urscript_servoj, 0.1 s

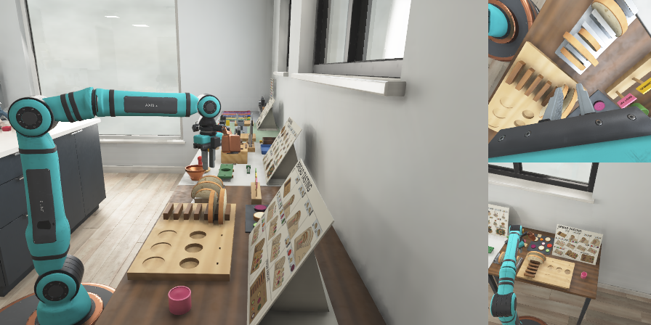R joints 4 -4 97 0 87 53, 614 -40 169, 0 0 -100, 84 55 -1, 26. Base. Camera 318 -1196 520, 34 90 -27, 94 -35 1
servoj([0.0714, -0.0705, 1.6900, -0.0026, 1.5238, 0.9228])
rq_move(195)
set_base([0.000, 0.000, 0.0000])

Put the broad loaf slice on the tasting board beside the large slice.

servoj([0.0239, -0.0677, 1.6928, 0.0022, 1.5120, 0.7521])
set_base([0.000, 0.000, 0.0001])
